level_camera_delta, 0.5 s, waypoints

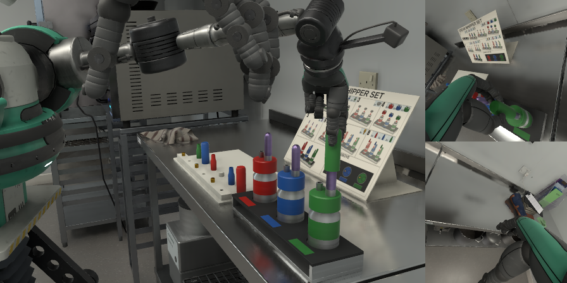R -27 28 287, -1 100 0, 99 1 -13, 96, tips 15 -12 123, 21 106 124, 4 106 125, -13 107 122, -28 104 102. L 207 173 694, 0 100 0, -37 0 -93, 18, tips 15 -31 124, 24 -64 125, 6 -64 125, -11 -43 56, -22 -41 51. Base. Camera 426, -1 25 97, 100 3 0

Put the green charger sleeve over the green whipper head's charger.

R500500500 L501530500500500500485t502476491i498512496m500511495r500501500l500500500
